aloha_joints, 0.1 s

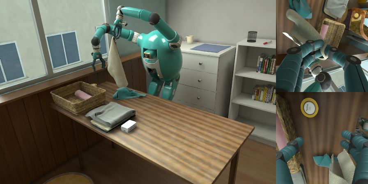R joints 129 62 -114 82 119 -73 -144, 572 -243 973, 1 0 -100, -100 0 -1, 78, tips 0 -48 145, 12 47 146, -12 47 146. L joints 150 29 -81 72 -80 99 87, 492 -72 1243, 50 9 -86, 84 19 50, 0, tips 0 10 145, 12 -4 146, -12 -3 146. Torso joints 435. Base. Camera 1738 1329 1557, -66 -63 -40, -67 74 -6
[2.619, 0.511, -1.406, 1.261, -1.401, 1.730, 1.513, 0.00, 0.000, 0.010, 0.145, 0.012, -0.004, 0.146, -0.012, -0.003, 0.146, 2.254, 1.085, -1.994, 1.423, 2.073, -1.278, -2.521, 0.62, 0.000, -0.048, 0.145, 0.012, 0.047, 0.146, -0.012, 0.047, 0.146, 0.435, 0.000, 0.000, 0.000]

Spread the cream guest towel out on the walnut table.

[2.652, 0.607, -1.389, 1.339, -1.425, 1.717, 1.412, 0.00, 0.000, -0.001, 0.140, 0.012, 0.005, 0.143, -0.012, 0.004, 0.143, 2.252, 1.082, -1.994, 1.420, 2.073, -1.278, -2.521, 0.62, 0.000, -0.048, 0.145, 0.012, 0.047, 0.146, -0.012, 0.047, 0.146, 0.436, 0.000, 0.000, 0.000]
